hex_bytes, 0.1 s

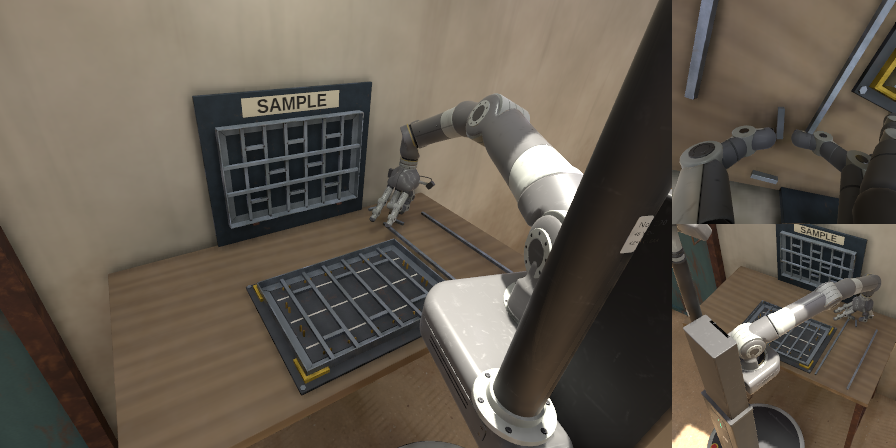R 242 644 1104, -7 99 -9, -62 -12 -78, 18, tips 0 -22 158, 30 125 157, 0 19 160, -30 124 158. Base. Camera 680, 2 53 85, 100 -3 0

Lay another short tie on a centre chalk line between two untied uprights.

8037F485C800800800E03800800800800800800800800800800800800800800800
